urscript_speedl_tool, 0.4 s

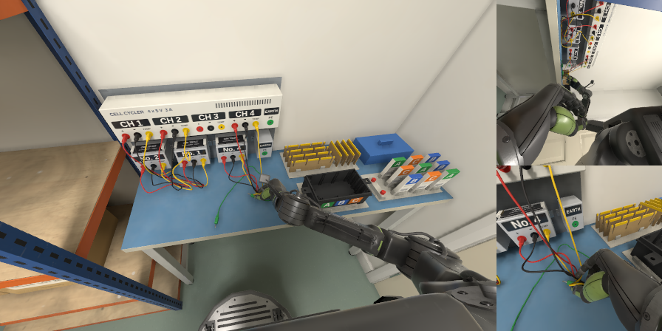R 38 574 371, -59 77 24, 48 9 87, 4, tips 15 33 124, 16 61 126, 7 43 70, -10 41 63, -21 40 57. L -218 563 -60, 75 -66 5, -7 -15 -99, 10, tips 15 -34 125, 21 -59 126, 4 -59 126, -13 -60 122, -28 -62 109. Base. Head -9 49. Camera 611, 0 75 66, 100 0 0

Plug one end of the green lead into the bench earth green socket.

speedl(in_tool([-0.007, 0.000, 0.005, 0.00, 0.00, -0.02]), a=5) # right
rq_move(237) # right
set_thumb([-0.001, -0.004, -0.001]) # right
set_index([-0.002, 0.004, 0.000]) # right
set_middle([0.000, -0.003, 0.007]) # right
set_ring([0.000, 0.001, 0.007]) # right
set_little([0.000, -0.002, 0.003]) # right
speedl(in_tool([0.000, 0.000, 0.000, 0.00, 0.00, 0.00]), a=5) # left
rq_move(229) # left
set_thumb([0.000, 0.000, 0.000]) # left
set_index([0.000, 0.000, 0.000]) # left
set_middle([0.000, 0.000, 0.000]) # left
set_ring([0.000, 0.000, 0.000]) # left
set_little([0.000, 0.000, 0.000]) # left
set_base([0.000, 0.000, 0.000])
set_head([0.00, 0.00])
